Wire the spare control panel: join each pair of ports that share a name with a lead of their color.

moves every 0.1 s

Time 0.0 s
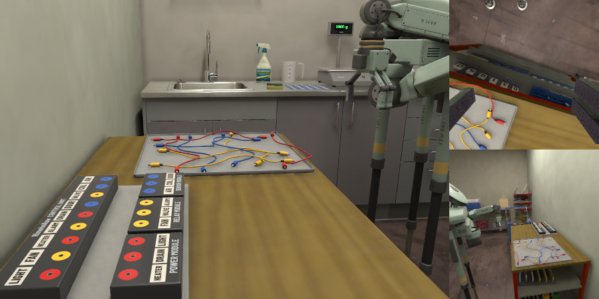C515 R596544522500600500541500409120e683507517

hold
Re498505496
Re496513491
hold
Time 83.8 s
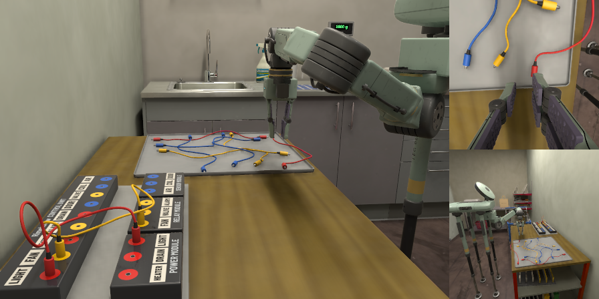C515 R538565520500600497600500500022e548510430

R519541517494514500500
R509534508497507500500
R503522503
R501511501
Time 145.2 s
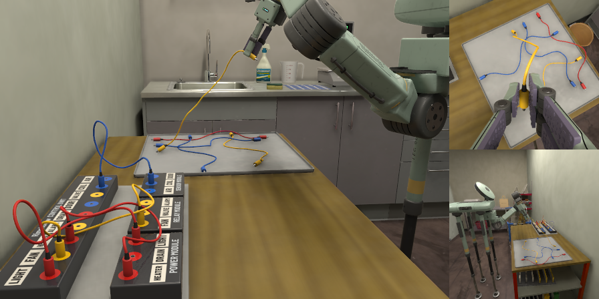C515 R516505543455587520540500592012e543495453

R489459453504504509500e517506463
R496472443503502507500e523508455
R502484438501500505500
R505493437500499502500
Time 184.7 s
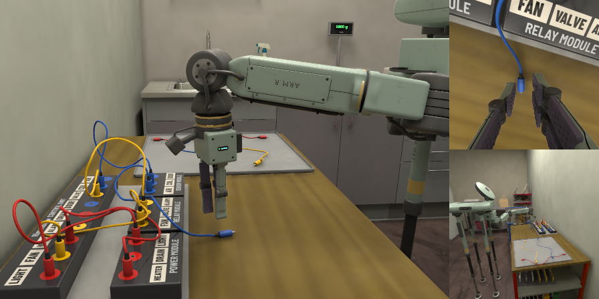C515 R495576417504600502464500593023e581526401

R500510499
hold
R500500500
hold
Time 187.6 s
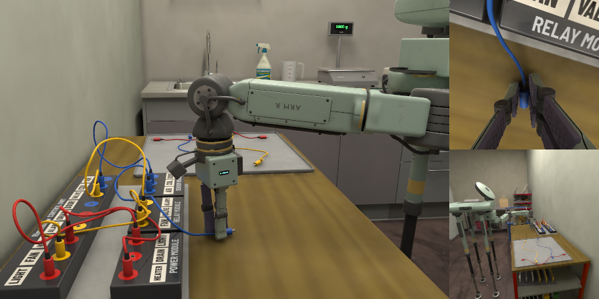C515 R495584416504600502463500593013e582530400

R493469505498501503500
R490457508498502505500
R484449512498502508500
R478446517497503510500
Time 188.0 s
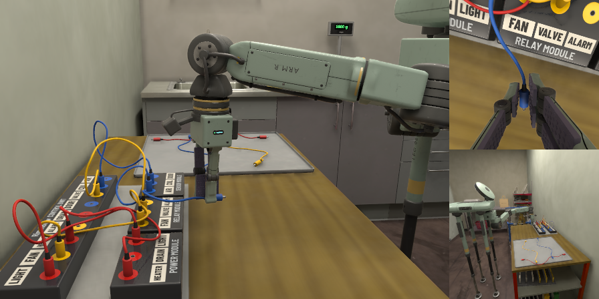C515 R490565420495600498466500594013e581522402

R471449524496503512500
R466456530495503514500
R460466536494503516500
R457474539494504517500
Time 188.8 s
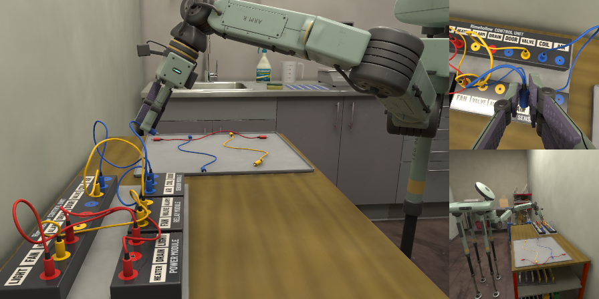C515 R456541452450586487475500597013e565510415

R455490542495504519500
R457499538496504518500e476507515
R464514530497503514500e479515510
R473530522498502510500
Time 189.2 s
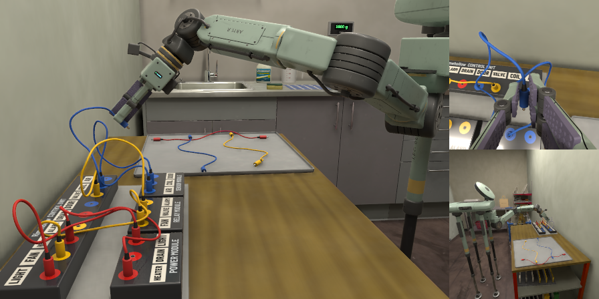C515 R440543467432572485480500598013e555512422

R483544511499501506500
R490551503
R491552499500500501500
R488543497
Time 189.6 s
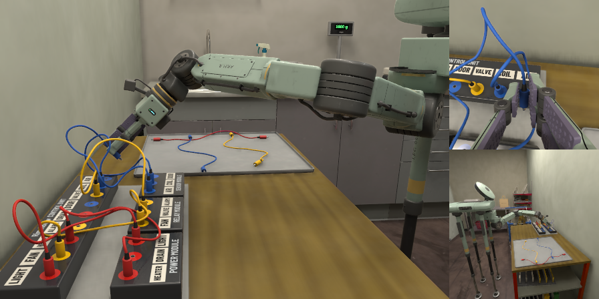C515 R435562468429569485480500598013e550521422

R480530495
R474516494
R475506495
R482502496
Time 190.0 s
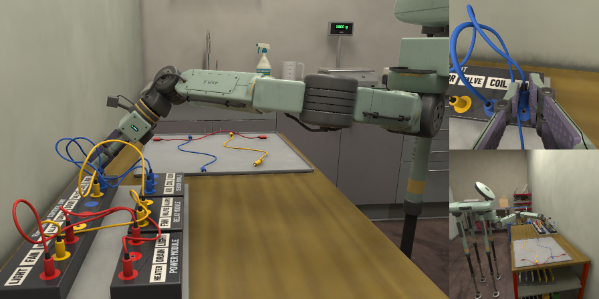C515 R425569467430569485480500598013e545527426

R490500497
hold
hold
hold
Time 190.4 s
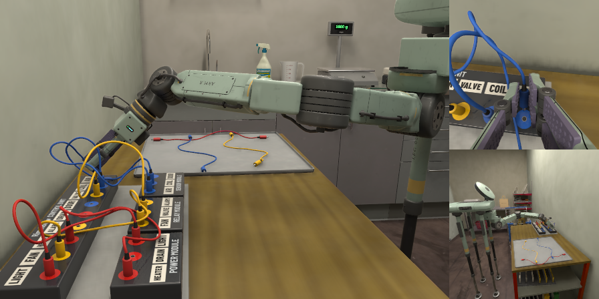C515 R423569466429569485480500598013e544528428

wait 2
R504502501
R508504502
R507506502
R504506501
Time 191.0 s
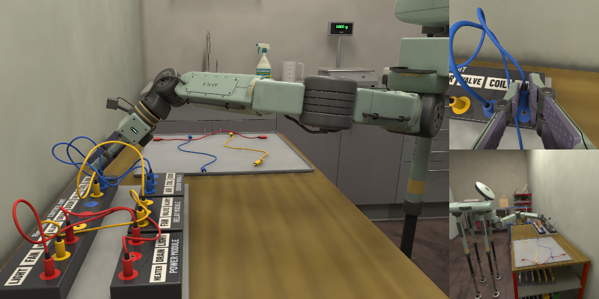C515 R426570467429569485480500598013e545528426

R502505501
R502503500
R502501500
R504500500
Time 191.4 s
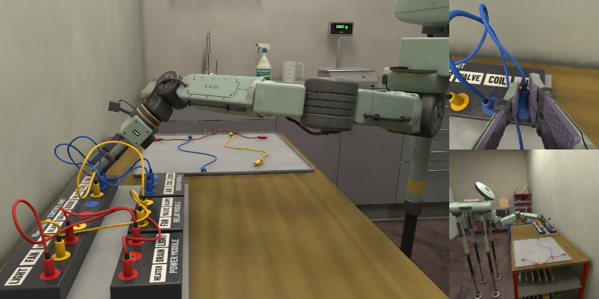C515 R427571467429569485480500598013e545529426

R506498501
R508497501
R510498502
R510499502
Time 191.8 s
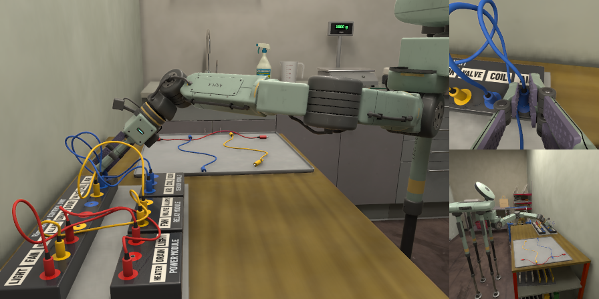C515 R429570467429569485480500598013e547528424

R507500501
hold
hold
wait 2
R500501499500500500490
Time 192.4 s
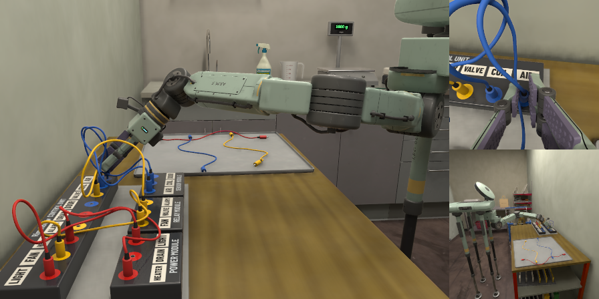C515 R431570468429569485480500598013e548528423

hold
hold
hold
hold
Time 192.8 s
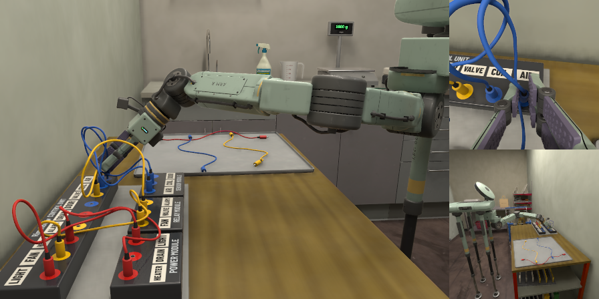C515 R431570468429569486480500598012e548528423

hold
hold
hold
R499501499500500499500
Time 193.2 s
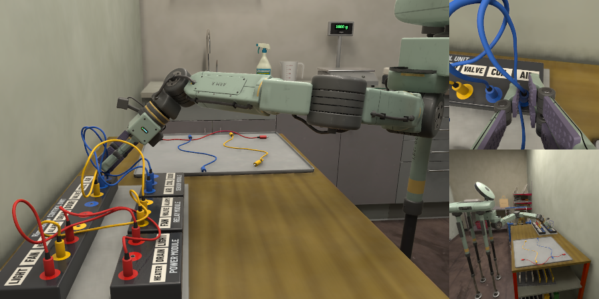C515 R431570468429569486480500598012e548528423

R497501499500500498500
R496505499500500498500
R497510499
R499518499
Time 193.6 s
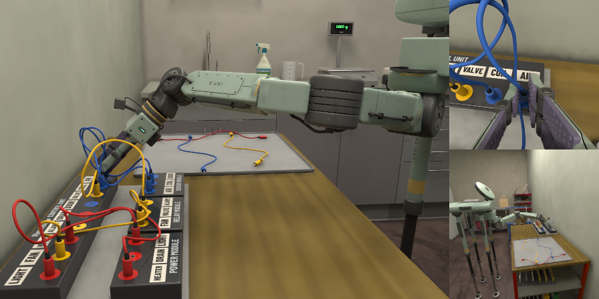C515 R430570468430570486480500598012e547528424

R499528499
R499531499
hold
hold
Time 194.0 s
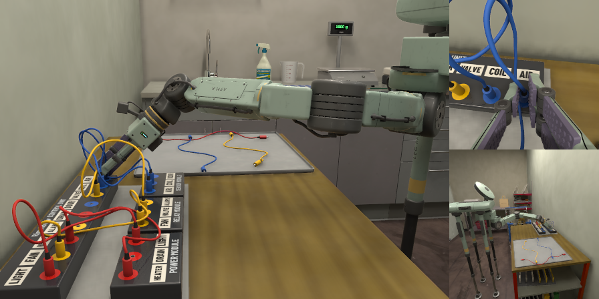C515 R430572468428567486480499598012e547530423

hold
R499514499
R499504499500500495511
R499502499500500496500
R499500499
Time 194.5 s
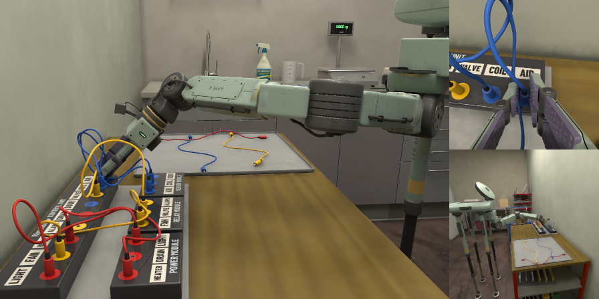C515 R430573467430570486480500598017e547529424

hold
R500498501
R504495501
R509488502e506488497
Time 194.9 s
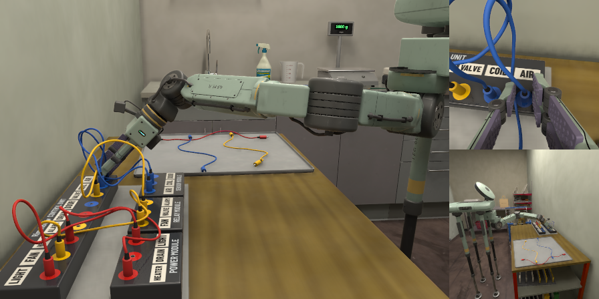C515 R430572468431571486480500598023e547528424

R518475503
R526465506
R534459509500502499500
R538459512501507496500
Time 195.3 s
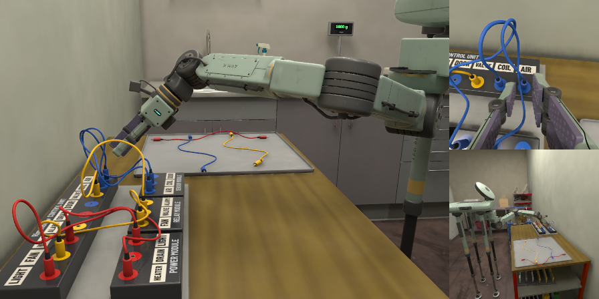C515 R441558470430570487481500598023e553519420

R542466517501515492500
R544478522500522487500
R543490527499530483500
R540499529498534481500
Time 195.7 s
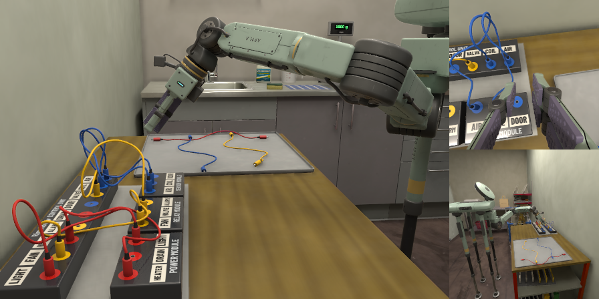C515 R459548478442581505511501599023e561515416

R537505531495537481500
R535507534493538481500
R531510536490539482500
R527512535488539483500
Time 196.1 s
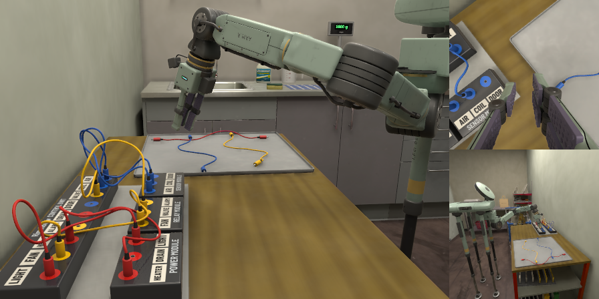C515 R473551492472594519561502579023e555516420

R522515536486538486500
R517519537485538488500
R512526534485535491500
R509533530486531494500
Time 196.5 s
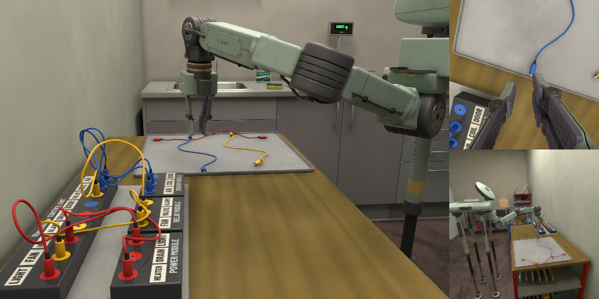C515 R481559506497600506593500536023e541516436

R506540522489522497500
R503542513493514498500
R501534506
R501522502500502500500e496515499
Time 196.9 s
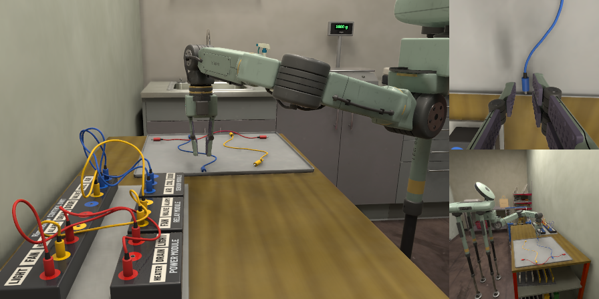C515 R483575513501600495599500513023e535521443

R501510500e499509497
hold
R500500500500500500500
hold
hold
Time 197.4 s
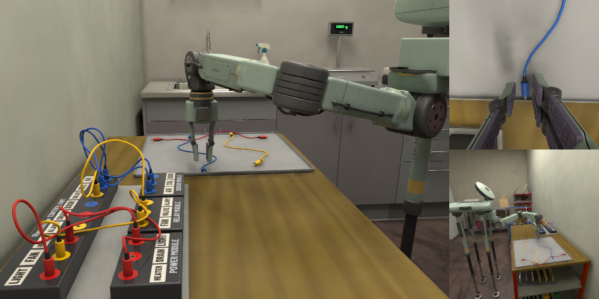C515 R483577513501600495599500513023e535523442

R500504500500498500500
R500509499500497500500
R500513499500496500500
R500514499500496500500
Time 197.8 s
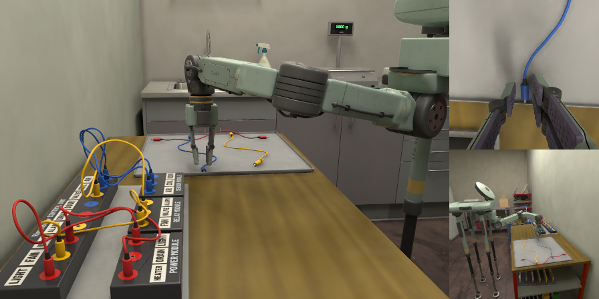C515 R483581513501600495599500517023e535525442

R500512499
R500510500
R500505500
hold
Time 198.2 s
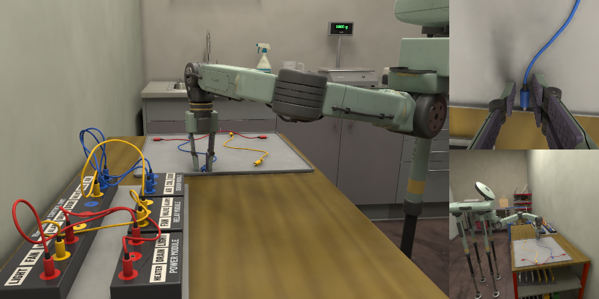C515 R483585513501600495598500519023e535526442

R500500500
R500500500500500500489
hold
hold
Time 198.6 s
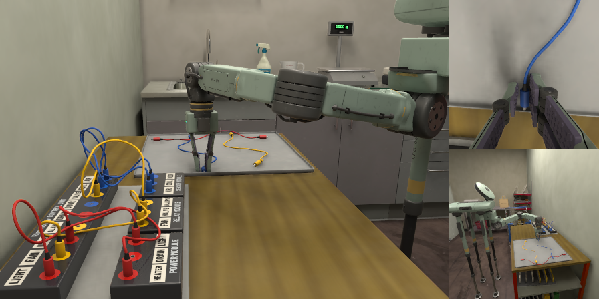C515 R483585512501600495598500519013e535526441

hold
R500500500500500500497
hold
hold
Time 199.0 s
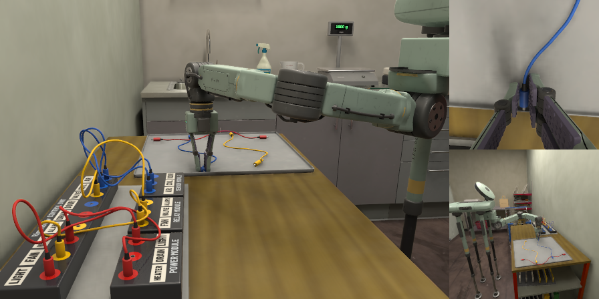C515 R483585512501600495598500519012e535526441

R499493502501500501496
R498483504503500501509
R497467508505499501500
R495454512507499501500
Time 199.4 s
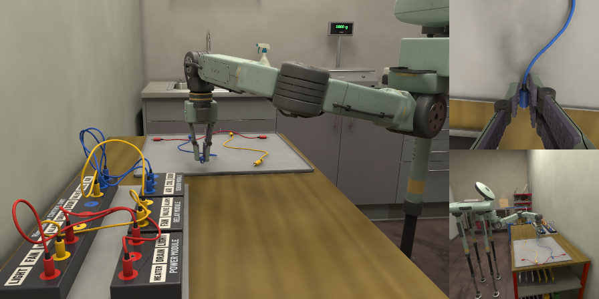C515 R482575515500600501598500519013e535524441

R493443517509497502500
R492439519509495502500
R491436520509494502500
R490437520509493503500
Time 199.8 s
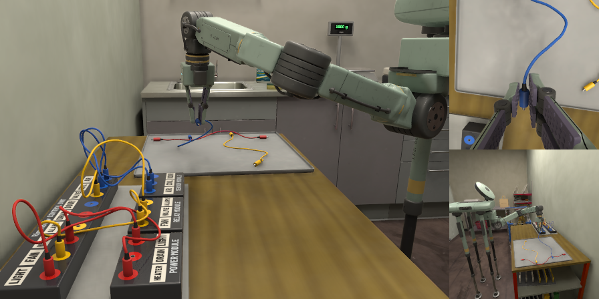C515 R479549523496599514597500526013e536515446

R490437521509492503500
R491439521509492503500
R491438521509492504500
R492438519509492504500
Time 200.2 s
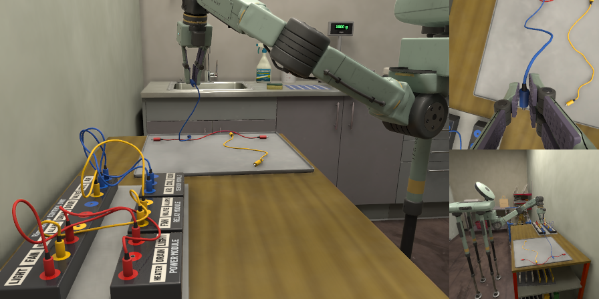C515 R475523532490596526593500537013e536505455

R500437516509491504500
R510441510508490505500e509482506
R526447500508489505500e512488489
R539459489507489504500e518491472
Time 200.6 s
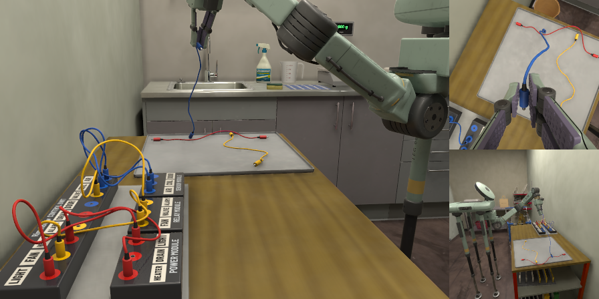C515 R482499534479591535586501551013e540496458

R549474479505490503500e524493459
R556484473503491502500
R556492466502492500500
R552495460502492500500
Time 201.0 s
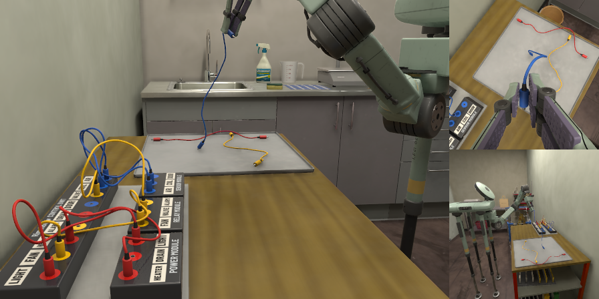C515 R504492522471589536579501562013e551494439

R545497452502492500500
R538498446501492500500
R529499439501492500500e540514458
R519500436501492501500e539517462
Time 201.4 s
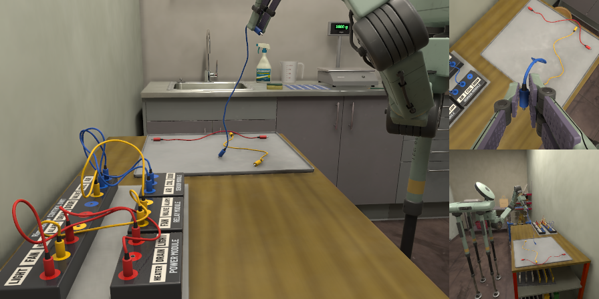C515 R519491499465587535571500571013e567499420

R512501435501493501500
R508502433501493501500
R506502433501492500500e543514474
R506501433501492501500e552507478
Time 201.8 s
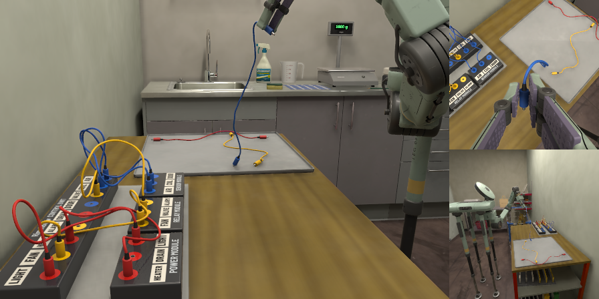C515 R522491471460585533563500578013e582507407

R507500433500493501500e555503483
R507500432501493502500e549506487
R506501432501492502500e546505491
R506503434501492502500e539506494
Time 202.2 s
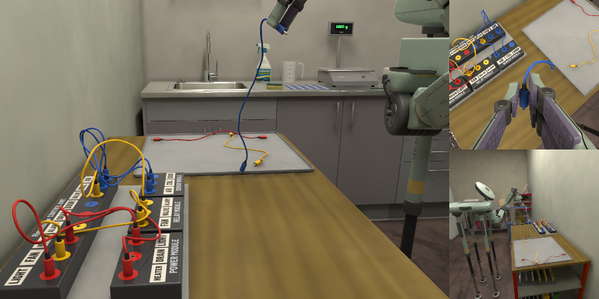C515 R524491443454584530554500584013e603509401

R507507434500492502500e540506496
R507513435500492502500e535509497
R506520437501492502500e528517495
R505526440501492502500e530515497
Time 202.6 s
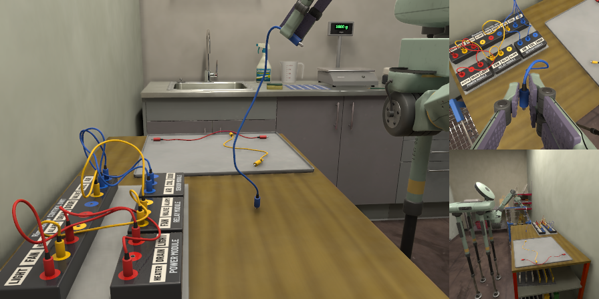C515 R527497416448582526545499590013e617514399

R503531443501491502500e529516498
R501533452500491503500
R493534470500491503500
R485533489500491502500
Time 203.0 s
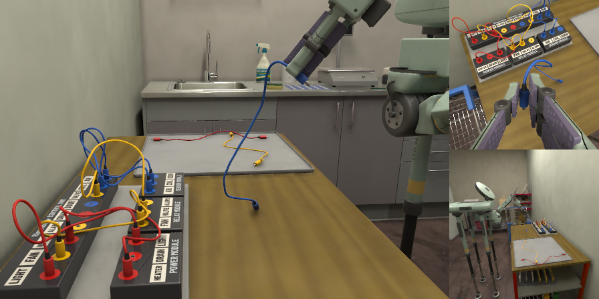C515 R525511399442579520533500595013e626522398

R475529514500491502500
R469525533500491503500
R465523547500491503500
R464521552501492502500
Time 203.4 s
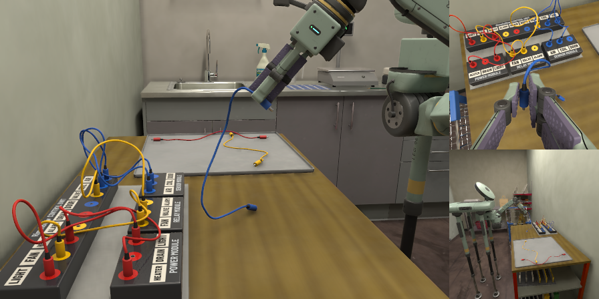C515 R512522413438577512520501598013e625526397

R463519554501493502500
R464519553501493503500
R464519553501493503500
R464519554501493503500e462488502
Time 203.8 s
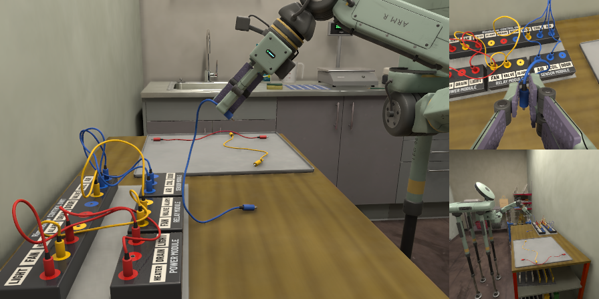C515 R497530435435575506510500600013e615521397

R464519555500493502500e454488504
R465519553500493502500e453484508
R464519554500493503500
R463520553500493503500
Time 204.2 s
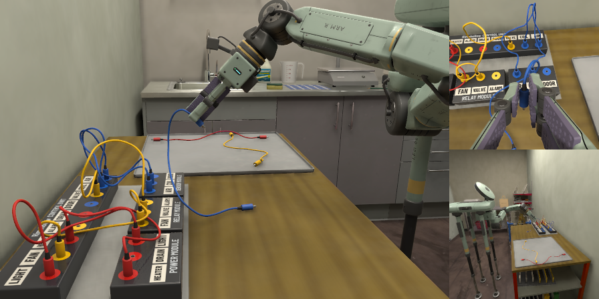C515 R482539457432573499499500600013e595514401

R464525548500493503500e443493519
R465531541500492503500e440511518
R467539531500491503500e447518516
R471544519500492503500
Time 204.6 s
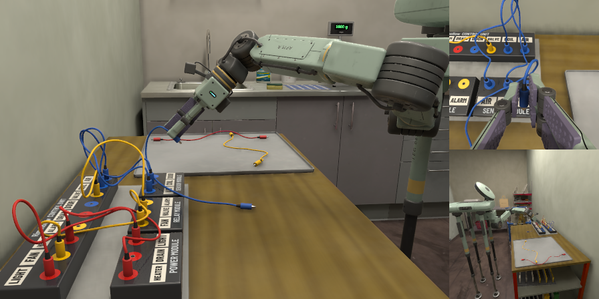C515 R468553472430571491488500599013e572515409

R474545507500493503500
R474540499500494502500
R471528494500496501500
R469516493
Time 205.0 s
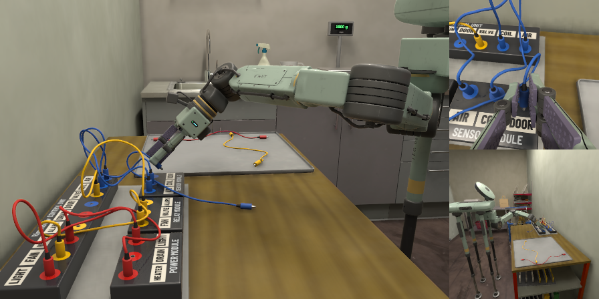C515 R457568472429569486481500598013e561523413

R474505494
R479502495
R489500497
hold
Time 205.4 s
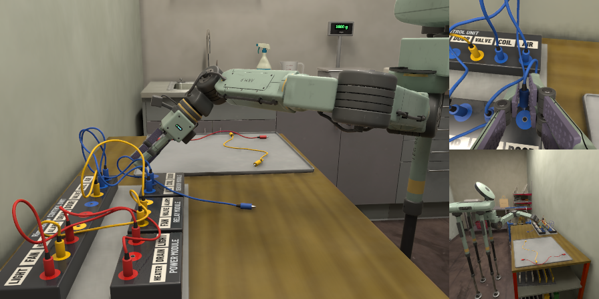C515 R450569471429569486481500598013e557525415

hold
hold
R504502502
R509504504
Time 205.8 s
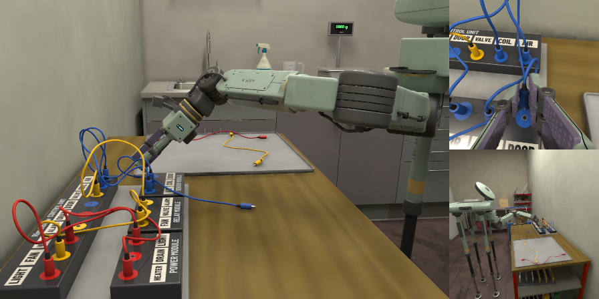C515 R451569471429569486481500598013e557525415

R508506503
R504507501
R502505501
R502503501
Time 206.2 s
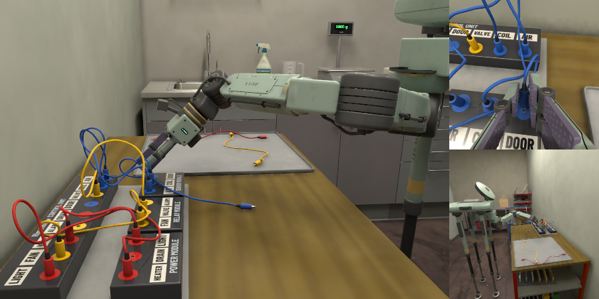C515 R453571472429569486481500598013e558526414

R503501501
R504500501
R505498501
R508498501
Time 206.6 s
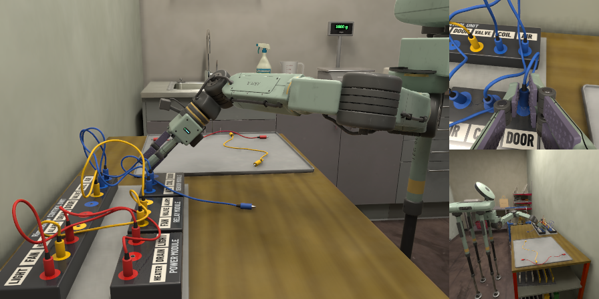C515 R454571472429569486481500598013e559526414

R509498502
R509499502
R507500501
hold
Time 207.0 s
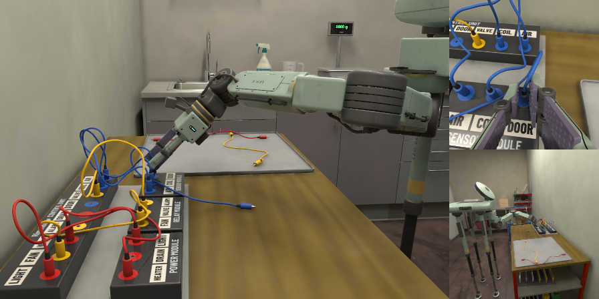C515 R457570473429569486481500598013e560525413

hold
hold
R500501500500499500490
hold
hold
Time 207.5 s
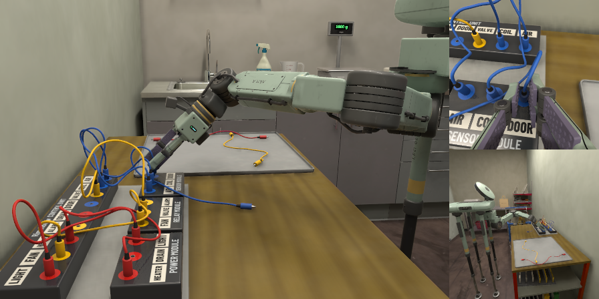C515 R457570473429569486480500598012e560525413

hold
hold
hold
R499501499
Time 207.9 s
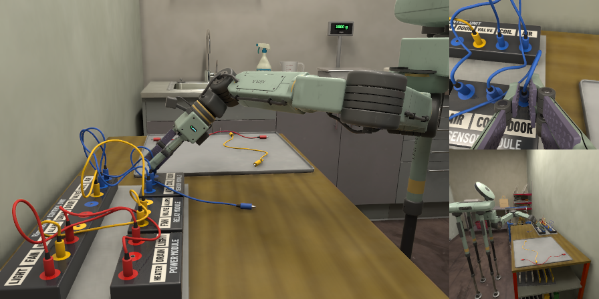C515 R457570473429569486480500598012e560525413

R498502499
R497505498
R498510499
R499516499
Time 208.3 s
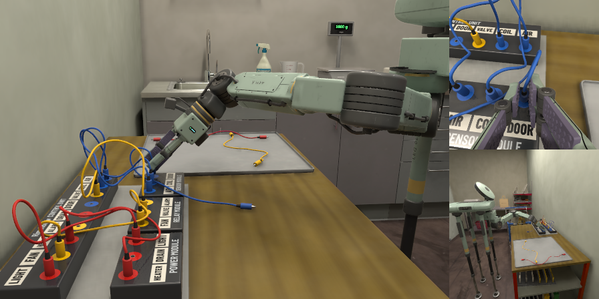C515 R457571472428568486480500598012e560526413

R499524499e498507500
R499527499e498507500
R499524499e498507500
Re498507500
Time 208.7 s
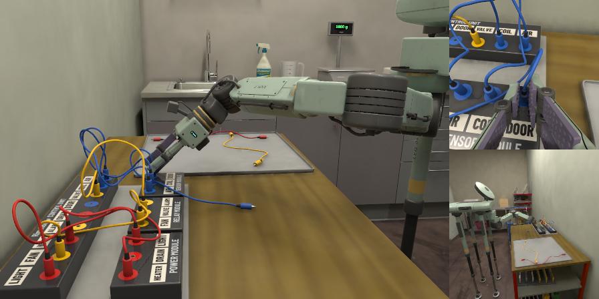C515 R457572472426566485480499598012e560527413

hold
hold
R499513499
R499504499500500495511
